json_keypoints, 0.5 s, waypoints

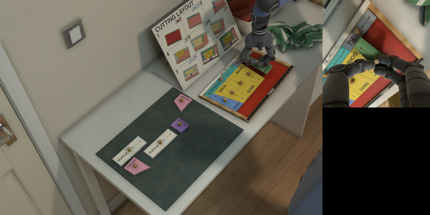R 594 -311 46, -2 -3 -100, -77 -64 3, 1, tips 0 -14 159, 15 14 161, -15 5 158. Camera -47 860 1313, 48 -44 -76, -75 -66 -9
{"arm": {"points": [596.2, -307.8, 165.9, 602.0, -304.8, 45.7, 585.9, -318.2, 46.4], "thumb": [0.0, -14.1, 158.7], "index": [15.2, 13.6, 160.8], "middle": [-15.2, 5.1, 158.0]}}

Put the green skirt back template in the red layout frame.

{"arm": {"points": [596.4, -310.0, 153.2, 603.0, -305.9, 33.0, 587.2, -318.2, 33.4], "thumb": [0.0, -8.5, 155.6], "index": [15.2, 7.2, 158.0], "middle": [-15.2, 4.9, 158.1]}}
